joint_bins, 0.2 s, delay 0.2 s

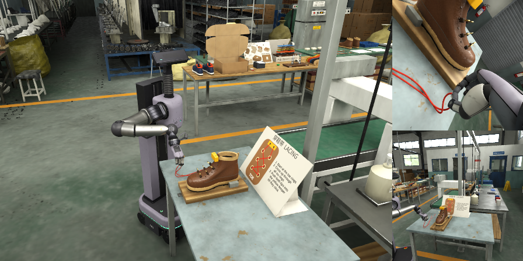R joints 128 86 54 132 -123 -78 75, 433 -284 84, 0 0 -100, 90 -44 0, 0, tips 15 32 91, 16 42 92, 6 37 54, -9 36 48. Torso joints 677. Base. Camera 1423 -1220 968, -61 66 -44, 74 68 -1

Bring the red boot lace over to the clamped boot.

127 128 126 127 126 130 131 0 128 128 128 128 128 128 128 128 128 128 128 128 128 128 128 128
